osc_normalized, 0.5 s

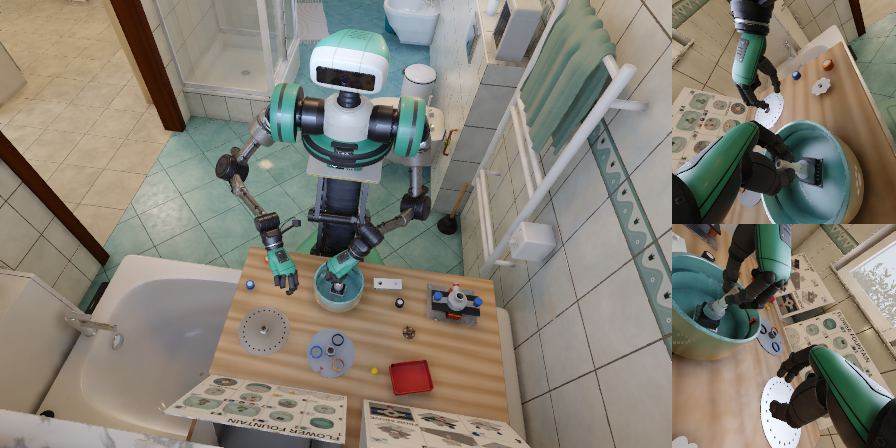R 504 -130 101, 34 -4 -94, 68 71 21, 34, tips 15 22 125, 24 72 126, 6 72 126, -10 41 66, -21 40 59. L 449 37 99, 12 8 -99, -44 90 2, 6, tips 15 -35 125, 24 -55 125, 6 -57 125, -10 -43 56, -22 -42 51. Base. Camera 1046 75 1220, -59 -6 -81, -14 99 3

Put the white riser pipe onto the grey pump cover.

[0.000, 0.000, 0.000, 0.000, 0.000, 0.000, 0.12, 0.000, 0.000, 0.000, 0.000, 0.000, 0.000, 0.000, 0.000, 0.000, 0.000, 0.000, 0.000, 0.000, 0.000, 0.000, 0.000, 0.000, 0.000, 0.000, 0.000, 0.000, 0.70, 0.003, 0.056, 0.008, 0.001, -0.035, 0.001, 0.000, -0.041, 0.009, 0.000, 0.000, 0.000, 0.000, 0.000, 0.000, 0.000, 0.000, 0.000]
